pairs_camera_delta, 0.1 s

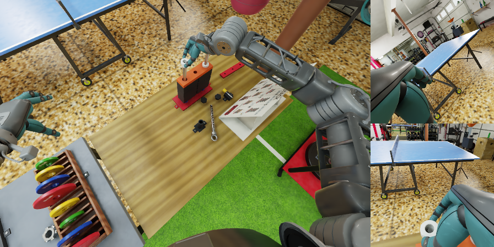R 1 -262 572, -49 41 77, -17 -91 37, 17, tips 15 25 124, 15 68 125, 7 45 63, -10 43 56. L -417 -24 426, -9 0 100, 24 97 3, 96, tips 15 12 123, 21 -106 124, 4 -106 125, -13 -107 122. Base. Head -15 68. Camera 753, 0 -37 -93

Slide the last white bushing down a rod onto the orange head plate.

R: position x=+1 y=+2 z=+6 grip=-15 thumb thumb_x=+1 thumb_y=+14 thumb_z=-3 index index_x=+2 index_y=-15 index_z=-4 middle middle_x=+0 middle_y=+0 middle_z=+0 ring ring_x=+0 ring_y=+0 ring_z=+0 | L: position x=+0 y=+0 z=+0 | base forward=+0 left=+0 turn_left=+0.0
